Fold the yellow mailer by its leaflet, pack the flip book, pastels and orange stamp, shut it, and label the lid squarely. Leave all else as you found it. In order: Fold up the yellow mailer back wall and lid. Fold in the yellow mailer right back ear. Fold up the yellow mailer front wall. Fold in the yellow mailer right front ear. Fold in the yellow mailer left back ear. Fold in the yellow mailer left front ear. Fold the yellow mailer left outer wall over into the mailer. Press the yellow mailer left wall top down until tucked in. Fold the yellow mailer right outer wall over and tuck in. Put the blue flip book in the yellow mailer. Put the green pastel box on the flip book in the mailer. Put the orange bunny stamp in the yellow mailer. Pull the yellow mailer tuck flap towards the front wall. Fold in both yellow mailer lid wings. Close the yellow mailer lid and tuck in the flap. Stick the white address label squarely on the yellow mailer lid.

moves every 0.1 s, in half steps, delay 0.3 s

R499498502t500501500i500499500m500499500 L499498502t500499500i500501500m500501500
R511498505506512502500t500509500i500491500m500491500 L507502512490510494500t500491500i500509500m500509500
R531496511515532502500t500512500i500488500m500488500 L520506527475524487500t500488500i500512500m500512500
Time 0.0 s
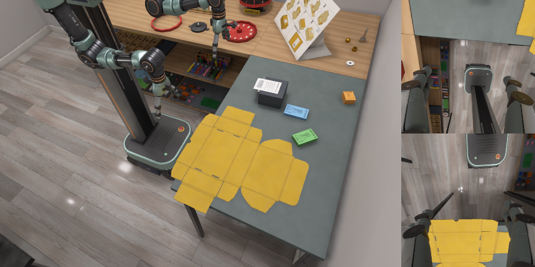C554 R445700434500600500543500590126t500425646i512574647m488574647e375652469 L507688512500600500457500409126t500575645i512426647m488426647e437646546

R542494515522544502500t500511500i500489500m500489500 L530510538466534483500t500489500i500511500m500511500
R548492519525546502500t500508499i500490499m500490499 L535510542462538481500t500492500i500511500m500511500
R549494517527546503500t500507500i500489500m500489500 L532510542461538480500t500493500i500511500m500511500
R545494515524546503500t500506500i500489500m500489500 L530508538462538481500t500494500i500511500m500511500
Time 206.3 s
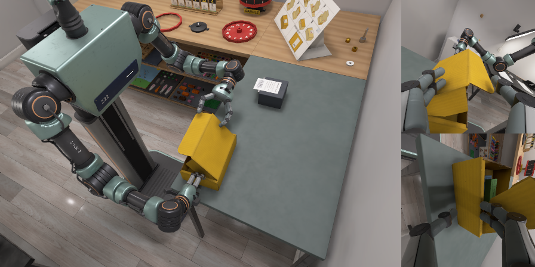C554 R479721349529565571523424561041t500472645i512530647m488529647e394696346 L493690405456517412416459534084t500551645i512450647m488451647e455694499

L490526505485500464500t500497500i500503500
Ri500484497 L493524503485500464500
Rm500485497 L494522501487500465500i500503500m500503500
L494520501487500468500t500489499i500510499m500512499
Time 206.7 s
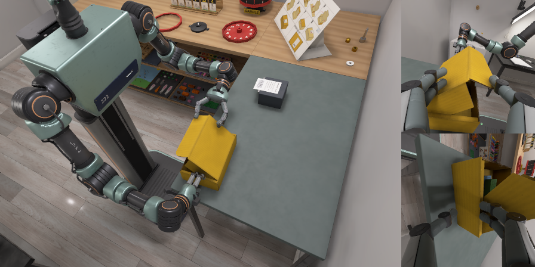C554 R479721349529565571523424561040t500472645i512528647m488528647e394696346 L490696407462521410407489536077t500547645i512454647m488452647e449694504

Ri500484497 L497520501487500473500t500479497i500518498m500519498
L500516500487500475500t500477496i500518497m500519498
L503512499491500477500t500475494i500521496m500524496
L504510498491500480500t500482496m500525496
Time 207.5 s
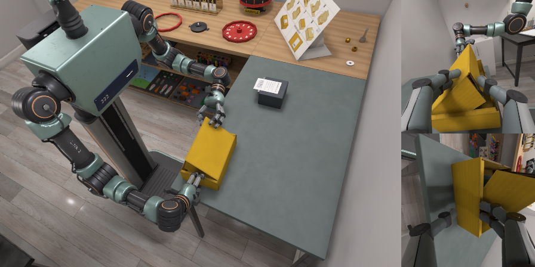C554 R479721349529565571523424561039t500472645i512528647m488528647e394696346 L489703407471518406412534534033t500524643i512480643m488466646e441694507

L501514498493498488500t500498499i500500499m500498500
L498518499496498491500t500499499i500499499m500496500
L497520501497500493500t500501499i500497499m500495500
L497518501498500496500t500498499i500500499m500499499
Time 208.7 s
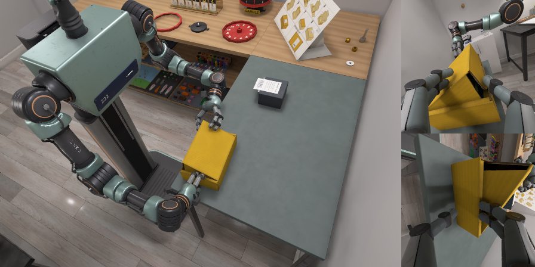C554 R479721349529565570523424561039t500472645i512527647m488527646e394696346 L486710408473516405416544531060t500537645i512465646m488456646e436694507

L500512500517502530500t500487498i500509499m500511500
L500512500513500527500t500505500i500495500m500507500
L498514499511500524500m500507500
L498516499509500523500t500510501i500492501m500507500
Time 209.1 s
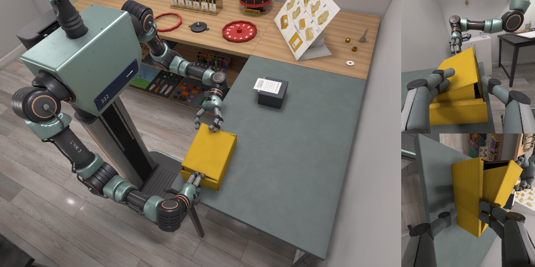C554 R479721349529565570523424561038t500472645i512527646m488527646e394696346 L485711409468519407409522536050t500531645i512470646m488458646e438695506

L498514499510500521500t500504501m500507500
L500510500508500517500m500507499
L501506498
Ri500484497m500487498 Lt500499500
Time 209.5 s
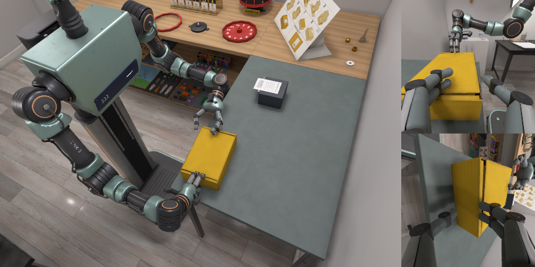C554 R479721349529565570523424561038t500472645i512527646m488527646e394696346 L485714409465520409407505537058t500538645i512464646m488461647e439696504

L500506500502500504500m500505500
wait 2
R495502497 L506486509502500501500t500492500i500508500m500510500
R494482494 L517466518502500494500t500488500i500512500m500512500
R494466494 L538464534498498477500t500488500i500512500m500512500
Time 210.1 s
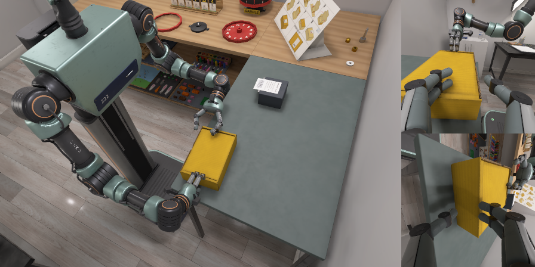C554 R479721349529565570523424561039t500472645i512527647m488527647e394696347 L485714409464520409407500537057t500538646i512464647m488464646e439696503

R494450494i500492497m500494498 L556476550494496461500t500491500i500508500m500503500
R494434498i500506501m500507501 L565484558492496452500t500493498i500505499m500506499
R496430500i500513503m500511502 L568486560494496451500t500497500i500503500m500503500
R497454501i500513503m500511502 L572488562494494451500t500495499i500504499m500504499
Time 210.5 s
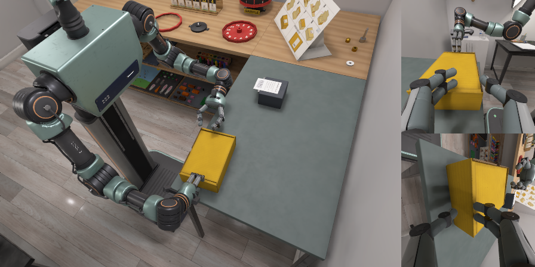C554 R478717348528566569525425562027t500472645i512514644m488516645e394696346 L490710413466524409407507536037t500528646i512473647m488474647e443692510

L571488560492494450500t500488496i500510497m500509497
Ri500504500 L571488560493494448500t500499500i500502500m500501500
Ri500502500 L568488558494494451500t500494498i500505499m500506499
R498498499m500501500 L569488559492494450500t500506503i500497502m500497502
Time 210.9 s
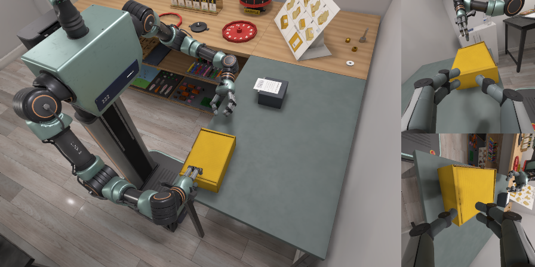C554 R478705348528567569525426562035t500472645i512523646m488524646e396694343 L505707426479530407415541533026t500522645i512478646m488479646e453679526

L569490559493496448500t500504502i500498501
L571490560494496446500
L571488560493494448500
L569488559492494450500
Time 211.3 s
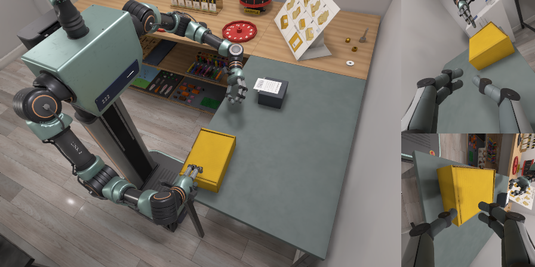C554 R478705348527567569525426562038t500472646i512526646m488526646e396694343 L521704439494530405435571527016t500516644i512483645m488484645e459666535

L569488559495494449500
L569490559495494449500
L564490555494496451500
L539494532496498469500
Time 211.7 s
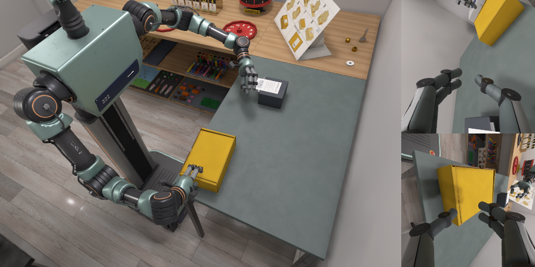C554 R478705348527567569525426562038t500472646i512526646m488527646e397694343 L538702452509525404466592521023t500520646i512481646m488480647e462661536

hold
hold
hold
hold
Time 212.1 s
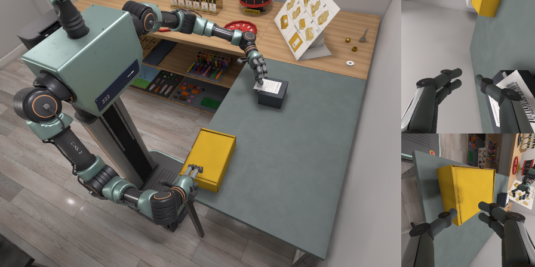C554 R478705348527567569525426562038t500472646i512526646m488527646e397694343 L551701463518517403496598517023t500520646i512481646m488480647e466664532

L497498501
R498500499
L496496500
hold
hold
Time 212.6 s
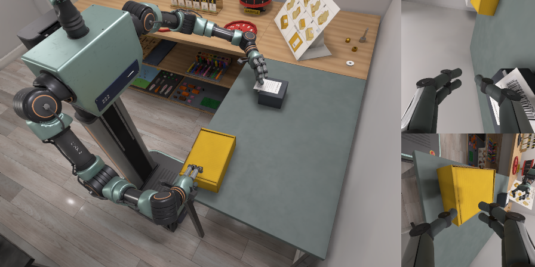C554 R478705348527567569525426562038t500472646i512526646m488527646e397694343 L551701463519517403497598517023t500520646i512481646m488480647e466664532

hold
B498502505
B493508519
R497498501 B486515535
B482518543
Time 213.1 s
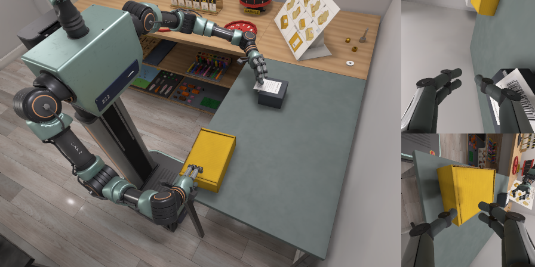C554 R478705348527567569525426562038t500472646i512526646m488527646e397694343 L551700463519517403497598517023t500520646i512481646m488480647e465664533

B484516538
B490510524
hold
hold
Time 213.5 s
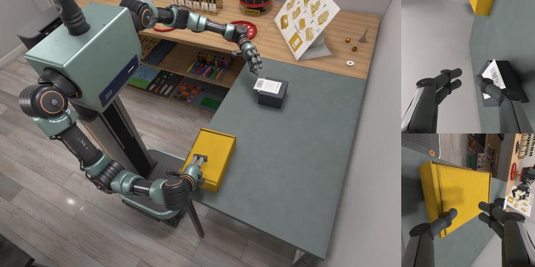C554 R483705362521567571519426564038t500472646i512526646m488527646e402694351 L545700484527518405495598517023t500520646i512481646m488480647e454664546

hold
hold
hold
hold
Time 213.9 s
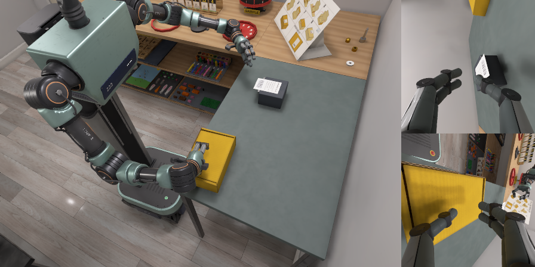C554 R485705370518567572517426565038t500472646i512527646m488527646e404694354 L542700494531518406495598517023t500520646i512481646m488480647e448664552

hold
hold
hold
hold
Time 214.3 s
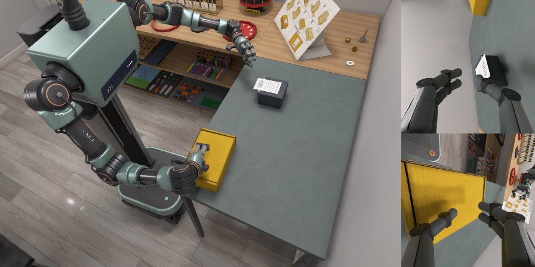C554 R485705370518567572517426565038t500472646i512527646m488527646e404694355 L542700495531517406494598516023t500520646i512481646m488480647e448664552

hold
L496498500
hold
hold
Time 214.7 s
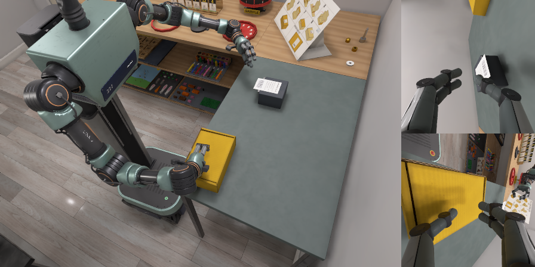C554 R485705370518567572517426565038t500472646i512527646m488527646e404694355 L542700494531518406494598517023t500520646i512481646m488480647e448664552

hold
hold
hold
L497496498
hold
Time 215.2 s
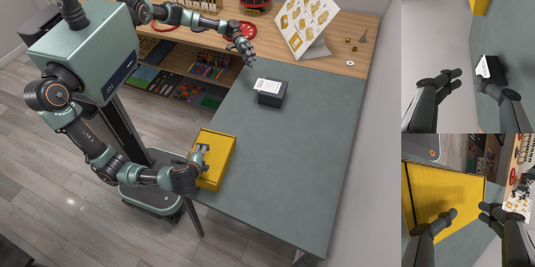C554 R485705370518567572517426565038t500472646i512527646m488527646e404694355 L542700494531517406494598517023t500520646i512481646m488480647e448664552

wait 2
L500522488493498496500
L505546477487498494500
L508558469484498495500
L509556468484498495500
L507550467486496496500
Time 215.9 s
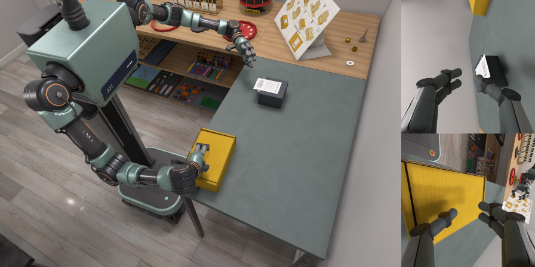C554 R485705370518567572517426565038t500472646i512527646m488527646e404694355 L542702493531516406495599515023t500520646i512481646m488480647e448667550

L508540465488498497500
L510522462
L511506457498500499500
L511498457
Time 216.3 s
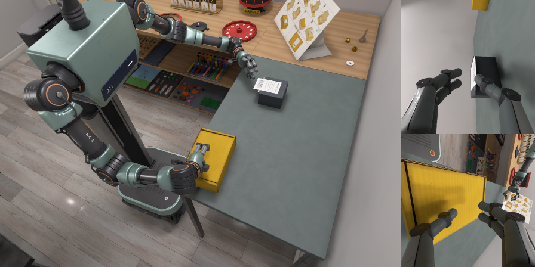C554 R485705370518567572517426565038t500472646i512527646m488527646e405694355 L544714486534503406499600503023t500520646i512481646m488480647e452680535

L510496462
L508496477
hold
L497498501
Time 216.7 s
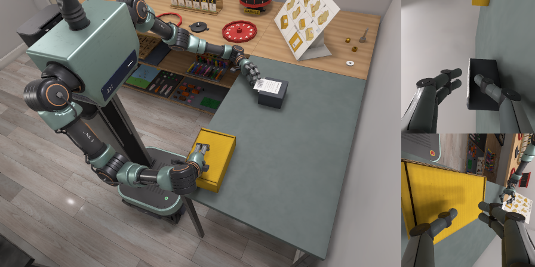C554 R485705370518567572517426565038t500472646i512527646m488527646e404694355 L547718478534500406500600500023t500520646i512481646m488480647e455684527

R497498501 Lt500496500i500504500m500504500
Lt500495500m500505500
Lt500495500i500505500m500505500
Lt500495500i500505500m500505500
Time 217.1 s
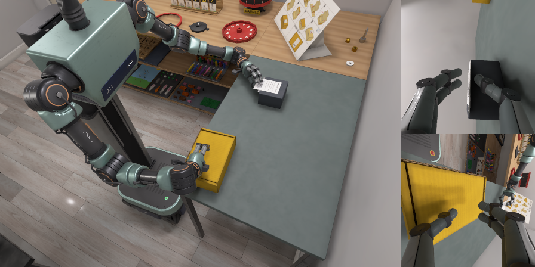C554 R485705370518567572517426565038t500472646i512527646m488527646e404694355 L549718475534500406500600500023t500520646i512481646m488480647e456685525

Lt500495500i500505500m500505500
Lt500495500i500505500m500505500
Lt500495500i500505500m500505500
Lt500495500i500505500m500505500
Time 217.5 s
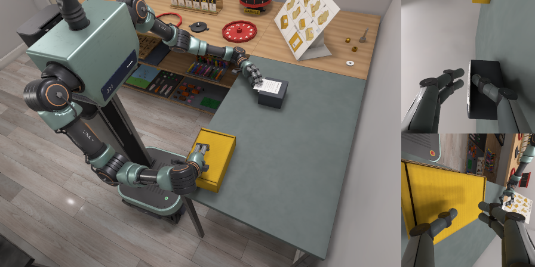C554 R485705370518567572517426565038t500472646i512527646m488527646e404694355 L548717475534500406500600500012t500515646i512486646m488485647e456685525

Lt500495500i500505500m500505500
Lt500499500i500501500m500501500
Lt500497498i500503499m500502499
Lt500493496i500505497m500504497
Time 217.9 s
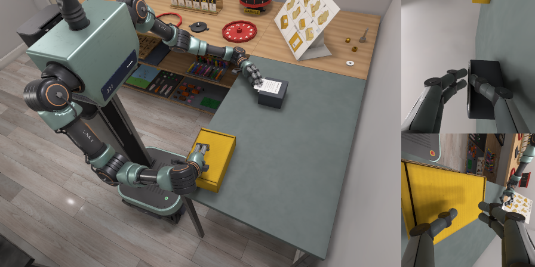C554 R485705370518567572517426565038t500472646i512527646m488527646e404694355 L548717475534500406500600500001t500509646i512491647m488491647e456685525

Lt500491495i500506497m500506497
Lm500505498
Li500506497m500505498
hold
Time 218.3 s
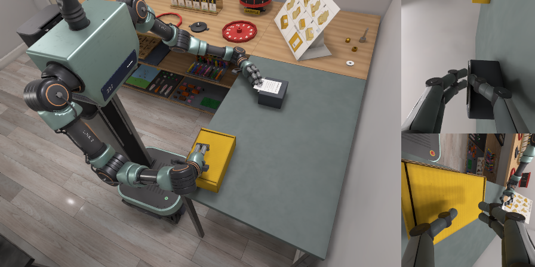C554 R485705370518567572517426565038t500472646i512527646m488527646e404694355 L548718475534500406500600500000t500508645i512492647m488493646e456685525

Lt500492497
Li500506498
hold
hold
Lm500505498
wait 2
L497480501
L496462502t500495497i500505498m500504498
L496446502t500497499i500501500m500501500
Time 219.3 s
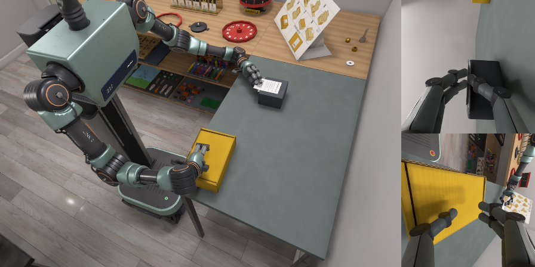C554 R485705370518567572517426565038t500472646i512527646m488527646e404694355 L548718475534500406500600500000t500507645i512492646m488494646e456685525

L496430502t500496498i500496501m500497501
L493418503t500493497i500494502m500494502
L491428504t500500499i500494501m500494501
L494458501t500503499i500494500m500494500
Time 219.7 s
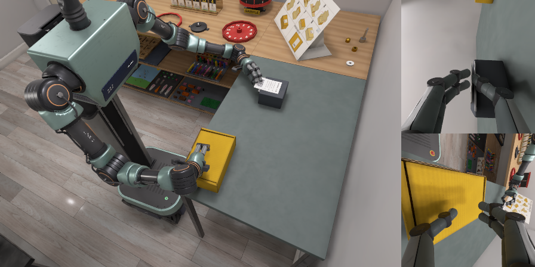C554 R485705370518567572517426565038t500472646i512527646m488527646e404694355 L549713475534501406499600501003t500516648i512496645m488497645e454683530

L500486500t500507500i500495500m500494500
Lt500507500
L498498499t500506500i500498500
Lt500504500
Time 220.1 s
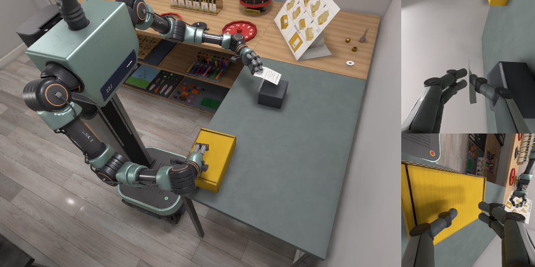C554 R484705370518567572517426565038t500472646i512527646m488527646e404694355 L548699476534500406500600500004t500510645i512489647m488490646e451678538

hold
hold
hold
Lt500499500
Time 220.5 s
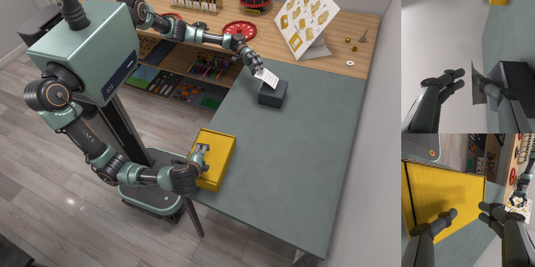C554 R485705370518567572517426565038t500472646i512527646m488527646e404694355 L548699476534500406500600500015t500518645i512486647m488486646e451678538

Lt500498500
hold
Lt500498500
hold
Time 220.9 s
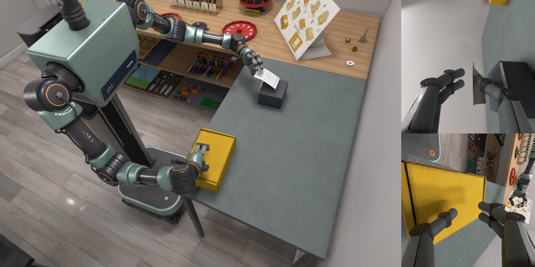C554 R485705370518567572517426565038t500472646i512527646m488527646e404694355 L548699476534500406500600500016t500519645i512486646m488486646e451678538

Lt500498500
hold
R503498495506506506500t500508500i500493500m500493500 L494494484
R517500485514520519500t500512500i500488500m500488500 L483486449501502498500
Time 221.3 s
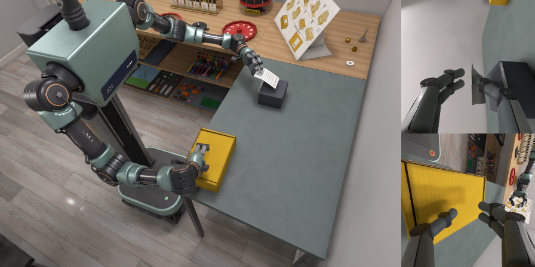C554 R485705370518567572517426565038t500472646i512527646m488527646e404694355 L548699476534500406500600500013t500516645i512486646m488486646e451678538

R530500476519530529500t500509500i500492500m500492500 L474482422501504498500
R533500474523532534500t500506498i500495499m500495499 L472480411501506498500t500500501
R531500474523532534500t500502500i500498500m500498500 L472480413504506498500
R531500474523534534500t500505498i500496499m500496499 L471480415504506498500
